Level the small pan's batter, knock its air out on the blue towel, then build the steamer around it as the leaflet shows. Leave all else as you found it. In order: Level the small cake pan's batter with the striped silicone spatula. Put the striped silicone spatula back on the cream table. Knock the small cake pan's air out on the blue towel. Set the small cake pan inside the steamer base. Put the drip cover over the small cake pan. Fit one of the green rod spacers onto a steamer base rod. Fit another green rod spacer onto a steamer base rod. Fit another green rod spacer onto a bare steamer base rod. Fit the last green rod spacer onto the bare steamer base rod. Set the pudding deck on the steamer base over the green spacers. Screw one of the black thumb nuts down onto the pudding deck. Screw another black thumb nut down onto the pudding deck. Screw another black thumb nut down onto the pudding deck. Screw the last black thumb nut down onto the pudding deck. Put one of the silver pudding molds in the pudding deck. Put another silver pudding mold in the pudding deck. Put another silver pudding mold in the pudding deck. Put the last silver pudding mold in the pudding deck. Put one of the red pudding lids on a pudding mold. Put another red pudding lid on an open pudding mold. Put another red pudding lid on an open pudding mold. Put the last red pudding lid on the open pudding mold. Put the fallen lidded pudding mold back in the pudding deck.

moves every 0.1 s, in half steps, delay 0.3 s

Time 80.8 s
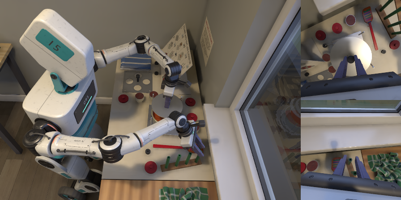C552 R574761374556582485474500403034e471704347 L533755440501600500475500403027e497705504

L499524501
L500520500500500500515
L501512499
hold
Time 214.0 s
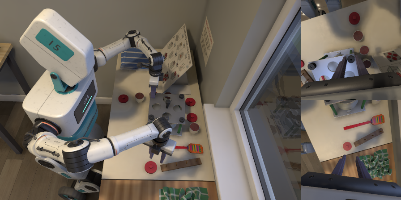C552 R517750358500600500591500458040e450673324 L514760461500600500502500600035e484713527

L500500500500388500500
L500500500500388500500e499494501
L500500500500388500500
L500500500500388500500
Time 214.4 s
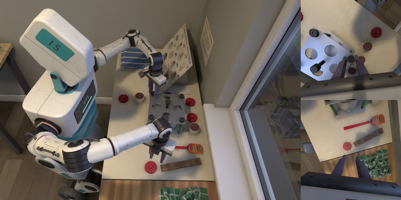C552 R517750358500600500591500458040e450673324 L514760461500600500427500568035e484712527

L500500500500388500500
L500500500500388500500e497494503
L500500500499388501500
L500500500499388501500
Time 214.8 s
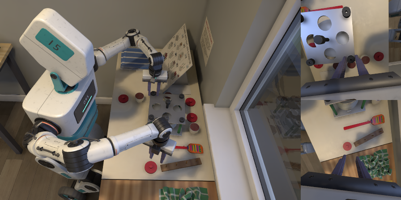C552 R517750358500600500591500458040e450672324 L514760461500600500400500502035e484711527

L500500500500390500500
L500500500500390500500e497492503
L500500500500388500500
L500500500500388500500
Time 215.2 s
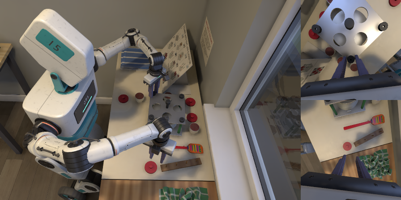C552 R517750358500600500591500458040e450673324 L514760461500600500432500427035e483710528

L499500499500388500500
L500500500500388500500e499490499
L500500500500388500500
L500498500500388500465
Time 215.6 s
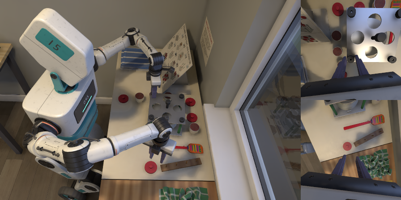C552 R517750358500600500591500458040e450672324 L514760462500600500519500402035e483709528

L500500500500388500500
L500500500499404499500
L500500500499482499500
L500500500500564500500e500498500
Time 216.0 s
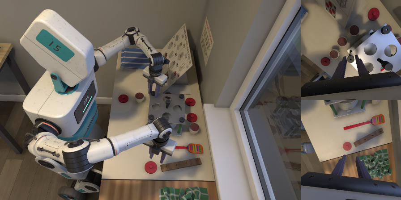C552 R517750358500600500591500458040e450673325 L514760461500600501580500440035e483708528

L500500500500604500500
L500500500500612500500
L500500500500612500500
L501500499500612500500e501502499
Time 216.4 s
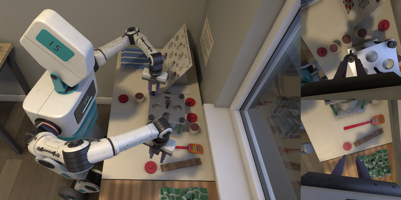C552 R517750358500600500591500458040e450673325 L514760461500600500593500463027e483708528

L501500499500612500500
L501500499500612500500
L501500499500612500500
L501500499500612500500e500498500
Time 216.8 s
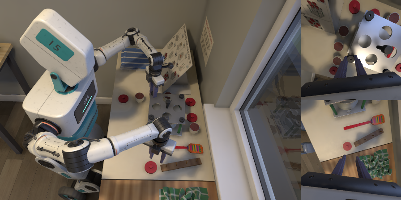C552 R516750358500600500591500458040e450673325 L514760462500600500535500406027e483709528

L501500499500612500500
L501500499500612500500
L501500499500612500500
L500500497500612500500
